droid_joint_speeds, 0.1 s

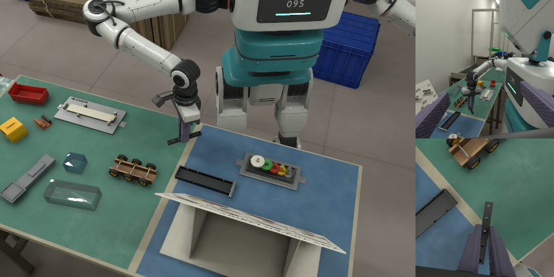R joints 78 79 -94 132 -106 82 127, 319 -330 70, 2 -7 -100, -95 -31 0, 13. L joints 26 56 24 110 -29 94 -22, 288 245 482, -10 -99 -9, -98 8 20, 128. Torso joints 378. Camera 1033 -309 982, -61 5 -79, 7 100 1

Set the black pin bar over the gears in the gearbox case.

[0.76, -0.25, -0.58, -0.02, 0.20, -0.04, -0.46, 1.00, -0.02, -0.01, 0.02, 0.01, 0.00, 0.01, 0.00, 0.00, 0.005]
